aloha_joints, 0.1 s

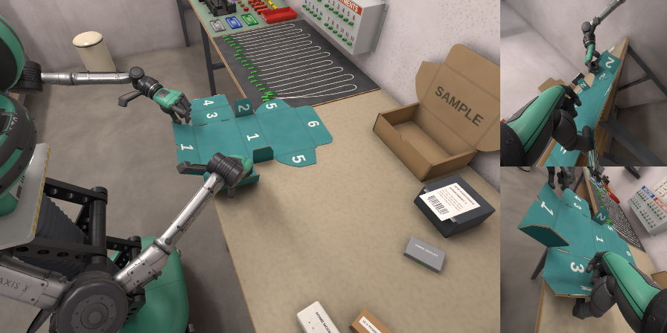R joints 40 26 -47 86 61 -63 -30, 503 -34 28, 1 1 -100, 42 91 1, 28, tips 16 17 107, 16 76 107, 6 43 74, -10 40 66, -21 40 60. L joints -18 46 4 104 115 -44 -89, 414 258 39, 41 -38 -83, -44 72 -54, 28, tips 16 -17 106, 16 -77 108, 6 -43 75, -10 -40 66, -22 -39 59. Torso joints 340. Base. Camera 419 -531 693, 17 62 -76, 95 -30 -4
[-0.319, 0.803, 0.072, 1.807, 2.001, -0.771, -1.555, 0.29, 0.016, -0.017, 0.106, 0.016, -0.077, 0.108, 0.006, -0.043, 0.075, -0.010, -0.040, 0.066, -0.022, -0.039, 0.059, 0.692, 0.445, -0.821, 1.493, 1.056, -1.093, -0.520, 0.29, 0.016, 0.017, 0.107, 0.016, 0.076, 0.107, 0.006, 0.043, 0.074, -0.010, 0.040, 0.066, -0.021, 0.040, 0.060, 0.340, 0.000, 0.000, 0.000]

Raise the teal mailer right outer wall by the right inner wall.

[-0.320, 0.803, 0.070, 1.809, 1.999, -0.769, -1.549, 0.29, 0.017, -0.017, 0.107, 0.016, -0.077, 0.108, 0.006, -0.043, 0.075, -0.010, -0.040, 0.067, -0.021, -0.039, 0.060, 0.691, 0.445, -0.823, 1.497, 1.045, -1.092, -0.506, 0.29, 0.016, 0.017, 0.106, 0.016, 0.077, 0.107, 0.006, 0.043, 0.074, -0.010, 0.040, 0.066, -0.021, 0.039, 0.059, 0.340, 0.000, 0.000, 0.000]
